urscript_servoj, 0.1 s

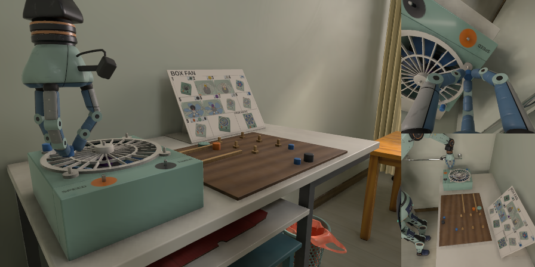R joints -43 47 73 -3 56 -45, 438 424 148, -2 1 -100, 1 100 1, 14, tips 0 -15 146, 13 8 146, -13 7 146. Torso joints 305. Base. Camera -21 526 255, 76 -62 -22, -63 -77 -2
servoj([-0.7527, 0.8140, 1.2797, -0.0565, 0.9829, -0.7810])
rq_move(230)
set_thumb([0.000, -0.015, 0.146])
set_index([0.013, 0.008, 0.146])
set_middle([-0.013, 0.007, 0.146])
set_torso([0.305])
set_base([0.000, 0.000, 0.0000])

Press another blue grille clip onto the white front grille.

servoj([-0.7539, 0.8165, 1.2841, -0.0618, 0.9742, -0.7767])
rq_move(255)
set_thumb([0.000, -0.011, 0.145])
set_index([0.009, 0.005, 0.144])
set_middle([-0.009, 0.004, 0.144])
set_base([0.000, 0.000, -0.0001])
